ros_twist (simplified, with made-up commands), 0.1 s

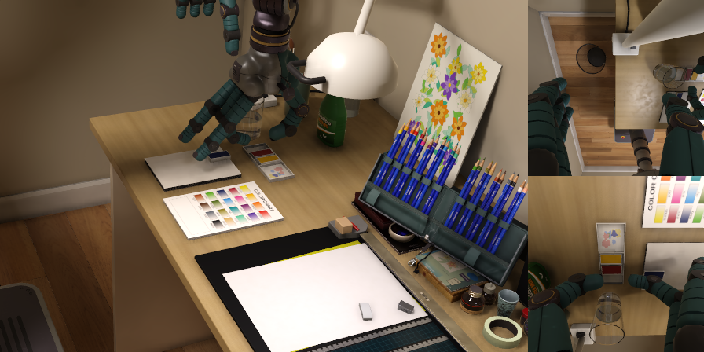R 781 -48 44, -2 1 -100, -100 0 2, 48, tips 0 -39 208, 37 160 211, 0 37 211, -37 165 206. L 782 247 205, 0 0 -100, 0 -100 0, 202, tips 0 120 232, 37 -117 234, 0 -117 234, -37 -117 234. Camera -16 -1586 1030, 40 75 -53, 90 -43 7

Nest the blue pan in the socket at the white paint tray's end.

right_twist: {linear: {x: -0.181, y: 0.021, z: 0.042}, angular: {x: 0.00, y: 0.00, z: 0.00}}
right_gripper: {position: 0.048}
right_thumb: {thumb_x: 0.000, thumb_y: 0.000, thumb_z: 0.000}
right_index: {index_x: 0.000, index_y: 0.008, index_z: -0.009}
right_middle: {middle_x: 0.000, middle_y: 0.000, middle_z: 0.000}
right_ring: {ring_x: 0.000, ring_y: 0.000, ring_z: 0.000}
left_twist: {linear: {x: 0.000, y: 0.000, z: 0.000}, angular: {x: 0.00, y: 0.00, z: 0.00}}
left_gripper: {position: 0.202}
left_thumb: {thumb_x: 0.000, thumb_y: 0.000, thumb_z: 0.000}
left_index: {index_x: 0.000, index_y: 0.000, index_z: 0.000}
left_middle: {middle_x: 0.000, middle_y: 0.000, middle_z: 0.000}
left_ring: {ring_x: 0.000, ring_y: 0.000, ring_z: 0.000}
